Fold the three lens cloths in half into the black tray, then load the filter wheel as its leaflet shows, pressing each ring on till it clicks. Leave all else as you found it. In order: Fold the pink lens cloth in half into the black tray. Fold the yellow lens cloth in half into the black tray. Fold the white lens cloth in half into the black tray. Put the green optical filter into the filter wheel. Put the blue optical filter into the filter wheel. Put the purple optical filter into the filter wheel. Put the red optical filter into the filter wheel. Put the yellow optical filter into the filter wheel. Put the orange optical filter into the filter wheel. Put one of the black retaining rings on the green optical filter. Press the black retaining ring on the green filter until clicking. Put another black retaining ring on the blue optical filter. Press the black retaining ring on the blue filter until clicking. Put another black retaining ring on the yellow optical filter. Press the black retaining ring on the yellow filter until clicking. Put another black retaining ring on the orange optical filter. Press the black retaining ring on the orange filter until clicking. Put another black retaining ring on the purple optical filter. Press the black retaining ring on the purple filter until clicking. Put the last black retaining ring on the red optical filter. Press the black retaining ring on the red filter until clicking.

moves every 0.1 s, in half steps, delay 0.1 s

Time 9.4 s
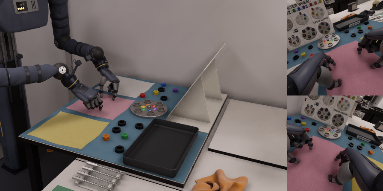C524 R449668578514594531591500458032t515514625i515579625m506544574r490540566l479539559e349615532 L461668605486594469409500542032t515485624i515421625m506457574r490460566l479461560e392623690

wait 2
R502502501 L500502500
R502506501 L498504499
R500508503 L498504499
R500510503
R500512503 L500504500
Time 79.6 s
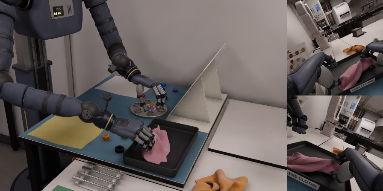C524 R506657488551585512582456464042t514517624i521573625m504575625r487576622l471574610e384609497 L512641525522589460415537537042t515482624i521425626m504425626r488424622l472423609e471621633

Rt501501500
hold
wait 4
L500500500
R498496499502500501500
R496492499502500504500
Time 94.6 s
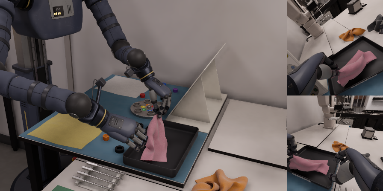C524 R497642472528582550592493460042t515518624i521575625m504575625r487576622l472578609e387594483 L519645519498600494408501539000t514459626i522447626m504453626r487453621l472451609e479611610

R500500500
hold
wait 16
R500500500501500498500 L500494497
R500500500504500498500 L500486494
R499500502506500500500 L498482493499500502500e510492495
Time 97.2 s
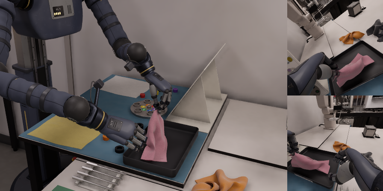C524 R496642472530578556591494460042t515518624i521575625m504575625r487576622l472578609e387596484 L518637516497600492408500539000t514459626i522447626m504453626r487453621l472451609e482608607

R500502503510498498500 L499464489497500500500e522480493
R502500504510500498500 L498462487
R500500503511500496500 L498458487499500502500
R499500502512500495500 L499452486496500502500e518478486
R497502503512500495500 L498450487e526472491
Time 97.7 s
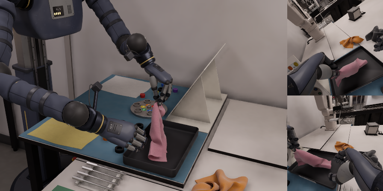C524 R496642473531571563592495460042t515518624i521575625m504575625r487576622l472578609e389597486 L518627513496599490408500539000t514459626i522447626m504453626r487453621l472451609e486603604

R500500506514498496500 L499450492496500502500e524474491
R500500506515498495500 L500448494
R500502506515500495500 L498448496497500503500
R500504506514500496500 L497446497
R499502504514500496500 L497450500
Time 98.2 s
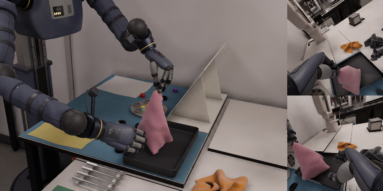C524 R496642475534560572592497460042t515518624i521575625m504575625r487576622l472578609e391599488 L517613511494599487408500539000t514459626i522447626m504453626r487453621l472451609e490597601

R500502506514500496500 L499450502497500500500e522476496
R501504508514500496500 L500452503e530470502
R501504508514500496500 L500454506e526470501
R500504506511500496500 L499458504e523472499
R501504508511498496500 L496462505499502502500e527470502
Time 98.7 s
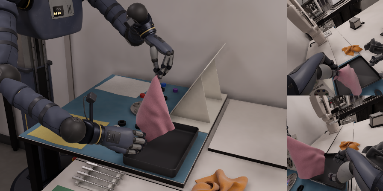C524 R497643476536550579592498460042t515518624i521575625m504575625r487576622l472578609e394601490 L517601512494599486408500539000t514459626i522447626m504453626r487453621l472451609e496590601

R502502507511500496500 L498466506e529468507
R502502507510500498500 L500468506499500502500e523472507
R500504506507500498500 L498472506e517478505
R500502506507500498500 L498476506e516480503
R499502504507500498500 L499480504e514482505
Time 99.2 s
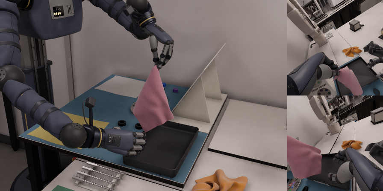C524 R497643478536541584592499460042t515518624i521575625m504575625r487576622l472578609e396602492 L516592513494599485408500540000t514459626i522447626m504453626r487453621l472451609e502583602

R500502503506500500500 L499482504e513482506
R502502504504500498500 L499484504499500502500e513482506
R502500504504500498500 L498486506e512486508
R502500504504500498500 L500488506e512486508
L500492503
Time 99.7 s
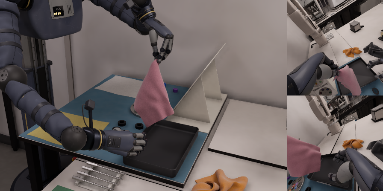C524 R497643479537537585592500460042t515518624i521575625m504575625r487576622l472578609e398602493 L516589514493599484408500540000t514459626i522447626m504453626r487453621l472451609e505578603

hold
R498500499
hold
hold
L499500502498500499500
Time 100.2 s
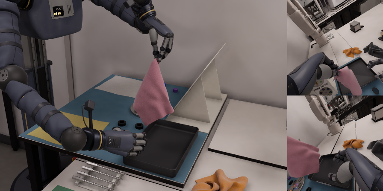C524 R497643479537537585592500460042t515518624i521575625m504575625r487576622l472578609e398602493 L516588514493599484408500540000t514459626i522447626m504453626r487453621l472451609e505578603

hold
L500500500
hold
hold
hold
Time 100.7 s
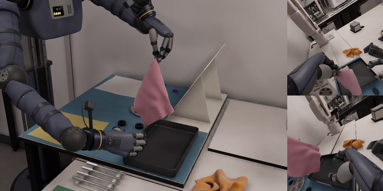C524 R497644479537537585592500460042t515518624i521575625m504575625r487576622l472578609e398602493 L516588514494598484408500540000t514459626i522447626m504453626r487453621l472451609e505578604

hold
hold
hold
hold
hold
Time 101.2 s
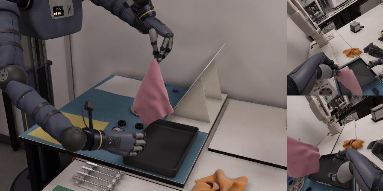C524 R497644479537537585592500460042t515518624i521575625m504575625r487576622l472578609e398602493 L516588514494598484408500540000t514459626i522447626m504453626r487453621l472451609e505578603

hold
hold
hold
hold
hold
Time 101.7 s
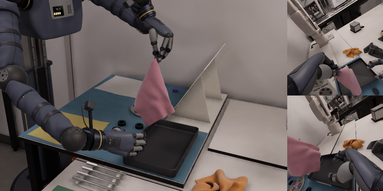C524 R497644479537537585592500460042t515518624i521575625m504575625r487576622l472578609e398602493 L516588514494598484408500540000t514459626i522447626m504453626r487453621l472451609e505578603

hold
hold
hold
hold
R500500503t500498500i500503500m500503500r500502500l500502500 L499500502500498500500e504492501
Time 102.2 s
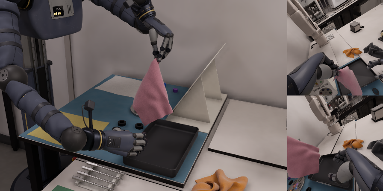C524 R497644479537537585592500460042t515518624i521575625m504575625r487576622l472578609e398602493 L516588514494598484408500540000t514459626i522447626m504453626r487453621l472451609e505578603

L500498503500496500500e507488501
R499500504501502498500r500502500 L499496504500494500500e509486502
R499498504 L499498504502492501500e507486501
R499498504503502500500 L499498504502492501500e507484501
R500498506 L499498504500494500500e507486501
